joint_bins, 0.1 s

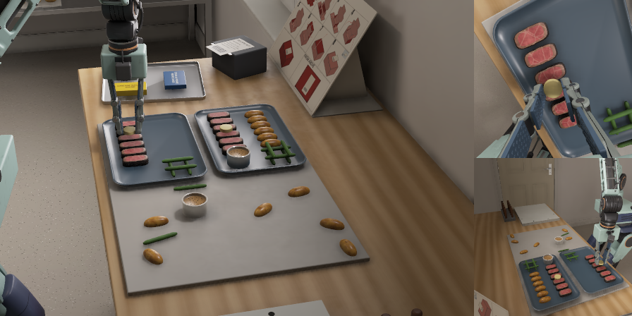R joints -38 42 27 101 -26 44 -11, 300 426 72, 0 0 -100, 100 -2 0, 28. Torso joints 383. Base. Camera 410 -1186 894, 7 87 -50, 100 -8 0

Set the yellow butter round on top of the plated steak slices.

128 130 127 128 127 126 128 51 128 128 128 128
